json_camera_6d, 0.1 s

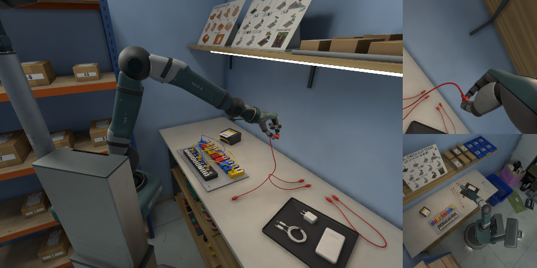R 306 4 823, 49 81 32, 80 -56 21, 1, tips 15 35 124, 16 58 125, 7 45 63. Base. Camera 742, -3 -89 -45
{"arm": {"position": [0.306, 0.004, 0.823], "rotation": [-0.345, -0.151, 0.926, 0.800, -0.563, 0.207], "gripper": 0.001, "thumb": [0.015, 0.035, 0.124], "index": [0.016, 0.058, 0.125], "middle": [0.007, 0.045, 0.063]}, "base": [0.000, 0.000, 0.000]}

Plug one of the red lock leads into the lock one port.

{"arm": {"position": [0.303, -0.042, 0.799], "rotation": [-0.284, -0.263, 0.922, 0.807, -0.585, 0.082], "gripper": 0.000, "thumb": [0.016, 0.050, 0.119], "index": [0.019, 0.042, 0.119], "middle": [0.007, 0.045, 0.063]}, "base": [0.000, 0.000, 0.000]}
